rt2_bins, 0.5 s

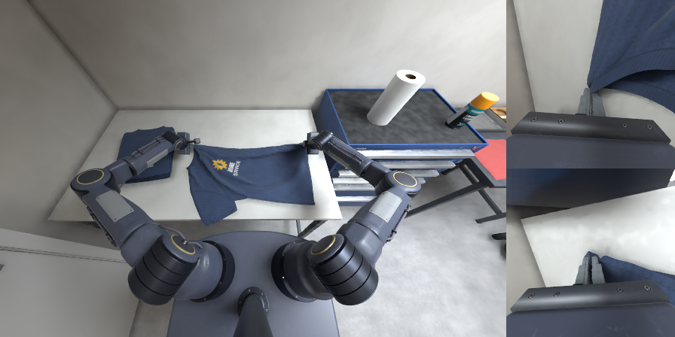R 672 -305 850, 57 0 -82, -82 0 -57, 5. L 672 356 849, 57 0 -82, -82 0 -57, 3. Base. Head 0 57. Camera 44 0 1588, 54 0 -84, 0 -100 0

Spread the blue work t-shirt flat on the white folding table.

0 128 128 128 128 129 128 209 128 128 128 128 128 128 209 128 128 128 128 128
